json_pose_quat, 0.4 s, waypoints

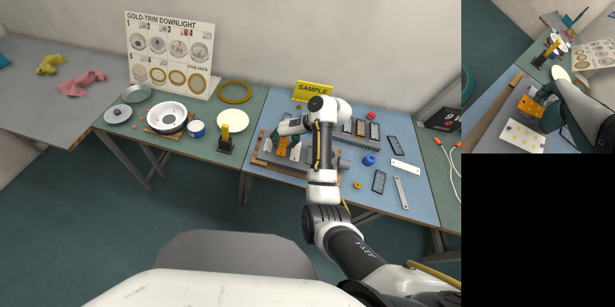R 514 -167 62, 2 -1 -100, 26 97 0, 30, tips 15 24 124, 24 68 126, 7 68 125, -10 43 56, -22 41 51. Base. Camera 74 1 646, 56 4 -83, 7 -100 0
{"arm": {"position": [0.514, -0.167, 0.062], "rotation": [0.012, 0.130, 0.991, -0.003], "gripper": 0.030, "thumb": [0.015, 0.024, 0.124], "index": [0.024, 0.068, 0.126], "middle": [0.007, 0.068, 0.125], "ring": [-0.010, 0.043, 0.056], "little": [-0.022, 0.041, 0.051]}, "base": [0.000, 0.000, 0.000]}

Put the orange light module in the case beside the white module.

{"arm": {"position": [0.514, -0.167, 0.051], "gripper": 0.015, "thumb": [0.015, 0.034, 0.122], "index": [0.023, 0.063, 0.124], "middle": [0.006, 0.063, 0.123], "little": [-0.022, 0.042, 0.051]}}
